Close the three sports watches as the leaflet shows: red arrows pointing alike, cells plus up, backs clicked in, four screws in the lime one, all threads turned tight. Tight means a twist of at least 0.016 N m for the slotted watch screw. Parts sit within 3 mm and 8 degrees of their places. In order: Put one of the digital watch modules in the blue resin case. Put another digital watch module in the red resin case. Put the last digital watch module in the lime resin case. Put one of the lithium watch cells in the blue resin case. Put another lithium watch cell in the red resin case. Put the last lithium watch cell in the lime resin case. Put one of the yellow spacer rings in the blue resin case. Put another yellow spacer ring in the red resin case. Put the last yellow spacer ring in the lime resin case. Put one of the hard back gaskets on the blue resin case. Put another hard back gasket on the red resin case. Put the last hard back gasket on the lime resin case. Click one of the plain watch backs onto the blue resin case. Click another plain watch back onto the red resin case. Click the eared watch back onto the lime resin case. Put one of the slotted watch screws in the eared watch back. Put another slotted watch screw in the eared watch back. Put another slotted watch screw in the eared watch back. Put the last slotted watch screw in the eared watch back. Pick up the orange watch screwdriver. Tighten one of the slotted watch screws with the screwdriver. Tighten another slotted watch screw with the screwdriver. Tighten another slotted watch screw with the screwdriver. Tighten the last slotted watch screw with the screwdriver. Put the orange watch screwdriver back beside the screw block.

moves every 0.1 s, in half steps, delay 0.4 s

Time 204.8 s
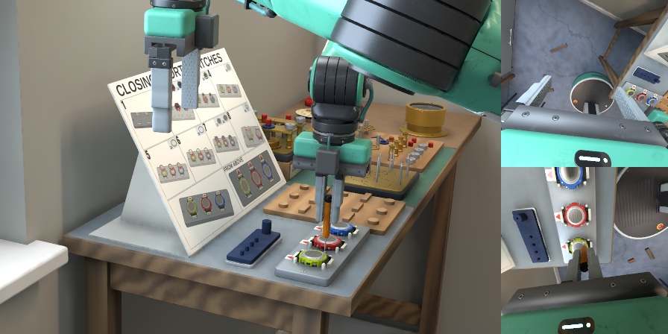C517 R533613553500600501587500452012e559541640 L480559490500600500518500598110e532517414

R500492500500450500500
R503496499500412500500
R502498501500396500500e500502500
R502498501500396500500
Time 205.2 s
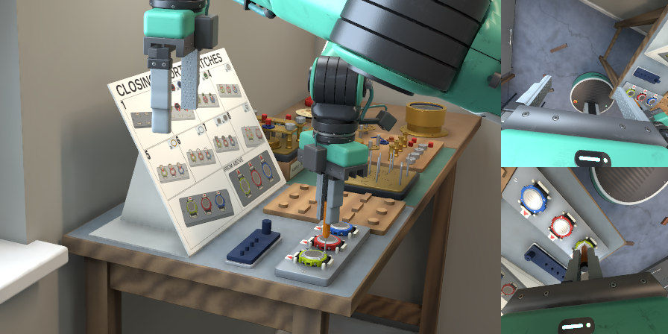C517 R533612553499600500559501419012e559540640 L479559490500600500518500598110e532517414

R500498500500394500500
R500500500500392500500
R502498501500394500500
R502498501500394500500e498502496
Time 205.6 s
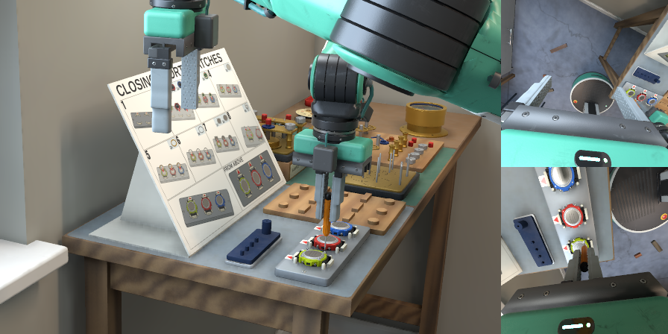C517 R533612553500600500599500487012e559541640 L479559490500600500518500598110e532517414

R503498499500394500500
R503498499500394500500
R502500501500392500500
R500500500500392500500e498504499
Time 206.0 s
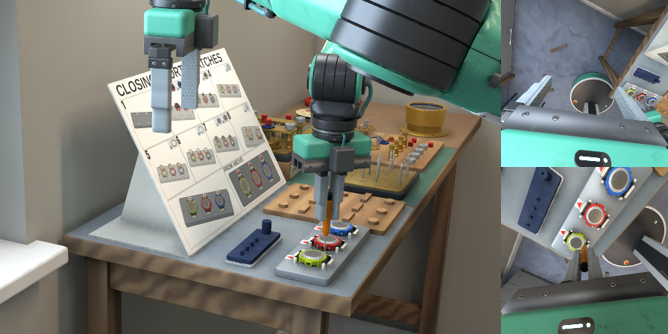C517 R533612553500600500584500554012e559542640 L479559490500600500518500598110e532517414

R501498498500394500500
R502498497500394500500
R503498499500394500500
R503498499502400501500e498500499
